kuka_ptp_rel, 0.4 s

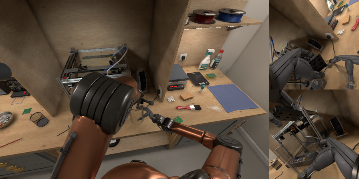R joints 73 94 52 101 52 18 -88, 499 -107 179, 13 98 -12, 99 -13 0, 81, tips 13 -19 99, 17 86 105, 3 85 106, -11 85 104. L joints -56 55 -32 104 67 -3 -50, 505 -115 300, 5 -2 -100, -95 30 -6, 47, tips 13 -9 104, 18 -69 105, 4 -69 105, -10 -69 102. Torso joints 231. Camera 60 -13 871, 69 -11 -72, -16 -99 0

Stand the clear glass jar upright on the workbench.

R: GRIP(77.5)
L: PTP_REL {A1 -0.50, A2 0.47, A3 -0.23, A4 -0.11, A5 0.33, A6 0.23, A7 0.17}
L: GRIP(45.2)
